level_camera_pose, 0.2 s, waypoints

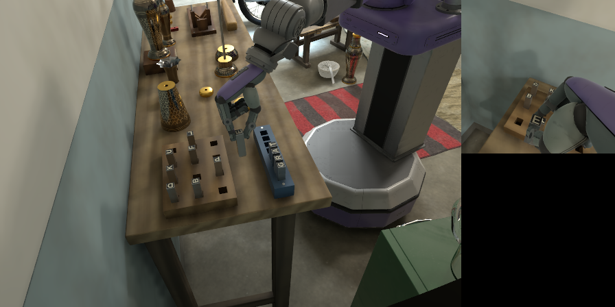R -19 423 503, 6 91 -41, -99 -1 -16, 0, tips 15 38 121, 16 63 122, 7 33 70, -8 29 65, -17 31 57. Base. Camera 564, -6 69 72, 100 9 0
R495606376506591459401499484000t500500500i500500500m500500500r500500500l500500500 B500500500

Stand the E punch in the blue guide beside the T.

R505606385507591459401500483000t502516493i502482495m500500501r500500499l501500501
